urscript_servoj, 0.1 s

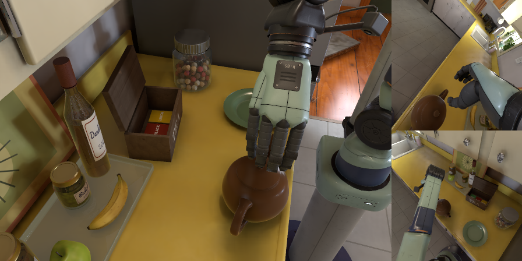R joints 120 0 71 87 30 71 -57, 382 -266 1172, 0 0 -100, 100 6 0, 52, tips 15 13 124, 21 79 125, 4 82 125, -12 83 122, -27 81 110. Camera 736 -294 1527, -69 -21 -69, -29 96 -1
servoj([2.0882, 0.0036, 1.2365, 1.5210, 0.5236, 1.2317, -0.9907])
rq_move(116)
set_thumb([0.015, 0.013, 0.124])
set_index([0.021, 0.079, 0.125])
set_middle([0.004, 0.082, 0.125])
set_ring([-0.012, 0.083, 0.122])
set_little([-0.027, 0.081, 0.110])

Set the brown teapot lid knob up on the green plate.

servoj([2.1548, -0.0940, 1.1048, 1.6869, 0.6969, 1.2515, -1.2617])
rq_move(139)
set_thumb([0.015, 0.015, 0.124])
set_index([0.021, 0.074, 0.125])
set_middle([0.004, 0.077, 0.125])
set_ring([-0.012, 0.078, 0.122])
set_little([-0.027, 0.079, 0.110])
